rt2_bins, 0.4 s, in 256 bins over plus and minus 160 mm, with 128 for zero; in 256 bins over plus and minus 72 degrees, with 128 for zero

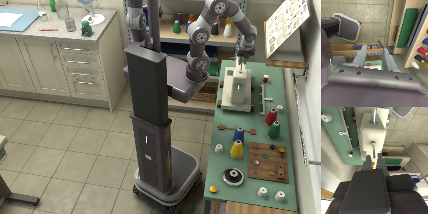R 311 -339 349, 21 16 -96, -61 79 0, 19. L 296 250 425, 14 4 -99, 97 21 14, 44. Base. Camera -1203 -873 1418, 59 45 -67, 57 -82 -4

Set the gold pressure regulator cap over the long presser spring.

0 107 109 126 125 133 125 127 128 128 128 128 128 128 136 128 128 128
